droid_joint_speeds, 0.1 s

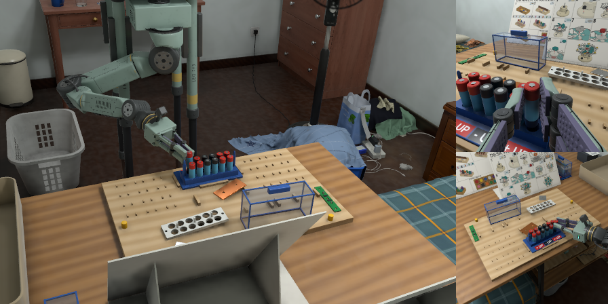R joints 108 69 -100 142 -134 24 23, 689 -51 102, 89 42 -20, 43 -90 0, 17. Torso joints 594. Base. Camera 1818 -360 833, -79 31 -53, 34 94 4

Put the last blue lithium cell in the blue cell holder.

[-0.01, 0.02, 0.03, 0.00, 0.03, 0.00, 0.01, 0.90, 0.000, 0.000, 0.000, 0.00]
